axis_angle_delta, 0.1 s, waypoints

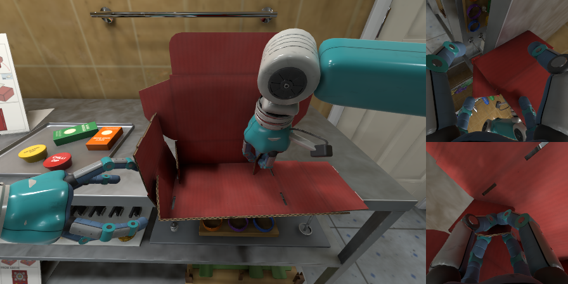R 465 -105 807, 32 -6 -95, -7 99 -8, 0, tips 0 -5 122, 6 0 122, 0 9 123, -8 0 122. L 346 142 822, 55 -64 -54, 74 67 -3, 100, tips 0 57 124, 57 0 123, 0 -57 123, -56 0 123. Base. Head 0 34. Camera 162 1 1057, 83 0 -56, 0 -100 0

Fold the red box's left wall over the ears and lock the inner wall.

right position: -0.3 -0.3 -2.0; rotation: 0.30 0.95 -0.05 1.2; gripper: 0.0; thumb: 0.0 2.6 -2.1; index: -3.5 0.0 -3.4; middle: 0.0 -3.6 -3.5; ring: 3.4 0.0 -3.1
left position: -0.1 -2.2 -0.1; rotation: 0.38 -0.85 0.36 11.9; gripper: 10.2; thumb: 0.0 0.0 0.0; index: 0.0 0.0 0.0; middle: 0.0 -0.1 -0.1; ring: -0.2 0.0 0.0
base: 0.0 0.0 0.0
head: -0.2 -0.1
